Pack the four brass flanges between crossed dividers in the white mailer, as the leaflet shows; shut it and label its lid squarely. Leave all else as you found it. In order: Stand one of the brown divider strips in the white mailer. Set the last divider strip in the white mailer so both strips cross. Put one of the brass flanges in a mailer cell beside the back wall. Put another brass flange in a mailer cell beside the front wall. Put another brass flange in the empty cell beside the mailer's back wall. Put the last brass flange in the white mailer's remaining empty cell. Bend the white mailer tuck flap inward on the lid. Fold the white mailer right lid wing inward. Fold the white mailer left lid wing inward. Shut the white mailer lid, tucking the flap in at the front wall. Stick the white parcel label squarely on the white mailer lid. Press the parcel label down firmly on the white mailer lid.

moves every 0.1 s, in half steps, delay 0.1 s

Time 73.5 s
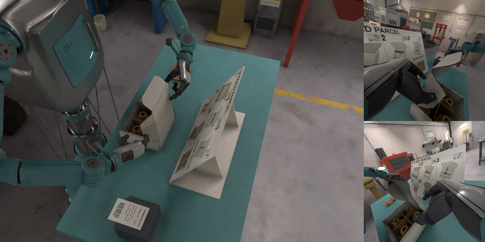C551 R459722410492550586600500509029t515516625i515578625m506543574e369683364 L482722463431557455445500584030t516484624i515422626m506457574e468666560

R561498534488470500500
R550500550490476500500
R540500557492482498500 Lt501497500
R518502553494490498500
R497502544
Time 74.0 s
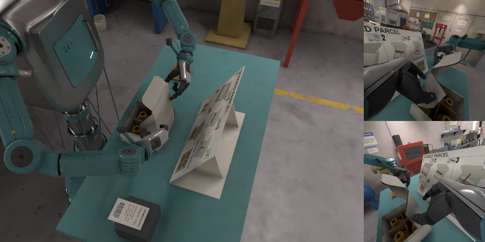C551 R470722421476557578596500529030t515516625i515578625m506543574e388685370 L482722463431557455445500584029t516484625i515422626m506457574e468666560

R489502538 L494502500
R489502536500500500500t501501500 L490504500t500497500
R491504532 L488504496
R493504524 L486504492
R496502514t503501500 Lt501497499
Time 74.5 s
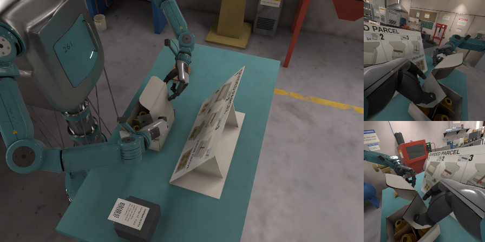C551 R467723429475558578595500530030t513516624i515578625m506543574e387687371 L479723462431557455445500584030t515484625i515422626m506457574e467667560

L494502496
Rt504501500
hold
Rt504501500 Lt502497500
Rt504501500
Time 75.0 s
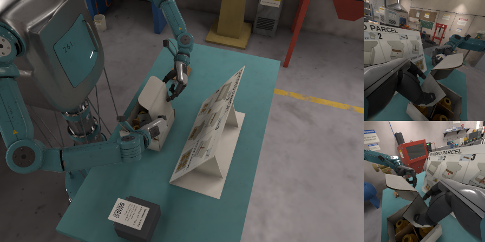C551 R467723430475558578595500530029t514516624i515578625m506543574e387687371 L479723462431557455445500584029t515484624i515422626m506457574e467667560

R498498502500500498500 L498500500498500498500
R490496504496500488500t504501500 L490498504494500488500
R480494505493500478500 L482494507493500478500
R470498509491502476500t504500500e457496483 L470498511491500476500
R464506513493502478500e454498485 L464506513491498478500t502499501
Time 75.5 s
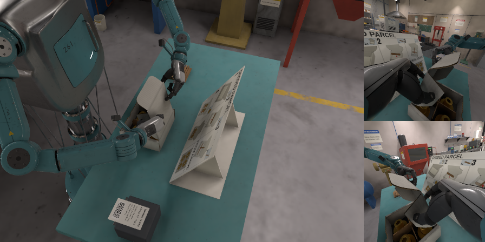C551 R465723431482563576595492530029t516517624i515578625m506543574e383687370 L476722463437562453446509584028t515482624i515422626m506457574e466667563

R459516517493500478500 L458516515491498478500t502500501
R457520517493500476500i500499500 L456520515493500476500
R455524517493500476500 L456526515493500476500t503500500
R457528517491500476500i500498500 L458530515491500476500
R464532515491500478500t501502501 L462532513491500478500i500502500
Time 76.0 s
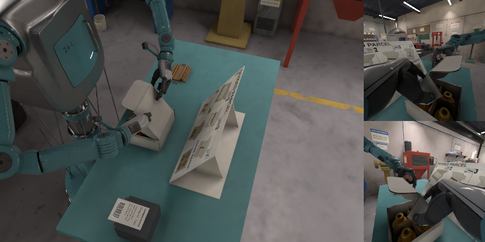C551 R455728434497571571591473531031t516515624i515579626m506543574e370688368 L467728466452571448449526582030t515484625i515422626m506457574e460671573

R468534513493500478500t500504500i501496500 L466534511491500478500
R472534511493498480500t500508499i501493499m501500498 L470534509493502480500
R476532509495498484500m501500497 L474528511495502484500t503501500i501501500
R486520506498500494500i500492499 L477502523496500490500
R494508504502500504500m500500497 L477476535496500492500
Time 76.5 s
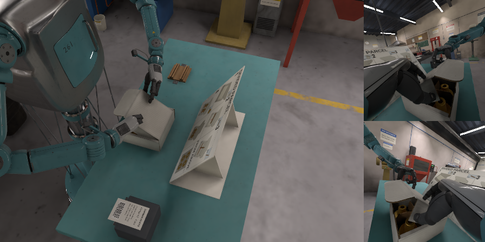C551 R448736436510574566585460533027t514518624i515578625m507543572e359692372 L459735470465574443456541580031t516485625i515422626m506457574e449682580

R498502502502500508500t502502500i500495500m500500497 L477462533494500486500t501501500i500499500
R498502502504500510500t503501500i501496500m500500497 L473462523491500476500t498501500
R498502502504500510500t503500500i501497500 L470464513489500470500
R498502502504500510500i500498500m500500501 L468466509489500468500t498500500
Rt502500500 L468466507487500468500
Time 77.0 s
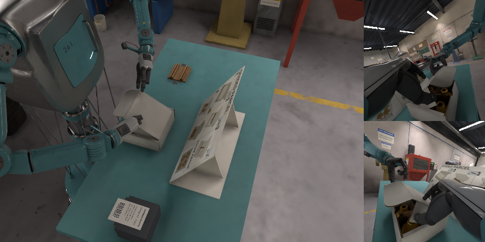C551 R448736437505573568588464532028t514518624i515578625m507543568e361692371 L453726475480576438465554577032t516486625i515421626m506457574e443679589

R498502502i500498500m500500502 L468470503487500470500
Rm500500502 L469482483493500478500
Rm500500502 L469492459496500488500
Rt502500501i501498500 L472500439496500496500
R500502502500498502500m500500502 L474506437498500498500
